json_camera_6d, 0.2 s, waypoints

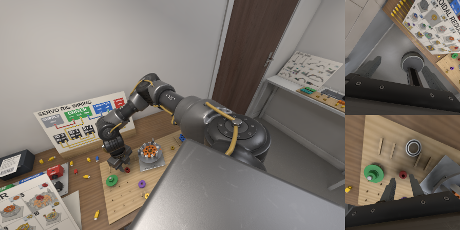R -252 271 730, 0 74 67, 48 -59 65, 36. L -588 336 88, 0 74 67, 50 -58 64, 110. Base. Head -60 42. Camera 754, 0 -74 -67
{"right": {"position": [-0.252, 0.271, 0.730], "rotation": [-0.877, -0.321, 0.357, 0.480, -0.586, 0.653], "gripper": 0.036}, "left": {"position": [-0.588, 0.336, 0.088], "rotation": [-0.866, -0.334, 0.372, 0.500, -0.579, 0.644], "gripper": 0.110}, "base": [0.000, 0.000, 0.000], "head": [-1.047, 0.732]}

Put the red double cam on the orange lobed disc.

{"right": {"position": [-0.251, 0.279, 0.738], "rotation": [-0.877, -0.321, 0.357, 0.480, -0.586, 0.653], "gripper": 0.036}, "left": {"position": [-0.588, 0.336, 0.088], "rotation": [-0.866, -0.334, 0.372, 0.500, -0.579, 0.644], "gripper": 0.110}, "base": [0.000, 0.000, 0.000], "head": [-1.046, 0.732]}
